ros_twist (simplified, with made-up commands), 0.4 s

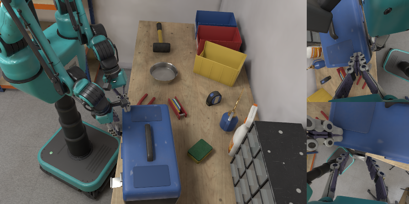R 518 -195 160, 12 27 -96, 52 -84 -17, 57. L 532 -125 217, 43 -14 -89, -81 -49 -31, 0. Camera 908 -703 1046, -27 60 -76, 89 45 4

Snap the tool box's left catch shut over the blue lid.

right_twist: {linear: {x: 0.000, y: 0.001, z: 0.000}, angular: {x: 0.00, y: 0.00, z: 0.00}}
right_gripper: {position: 0.057}
left_twist: {linear: {x: 0.007, y: 0.001, z: 0.037}, angular: {x: 0.00, y: 0.00, z: 0.00}}
left_gripper: {position: 0.000}
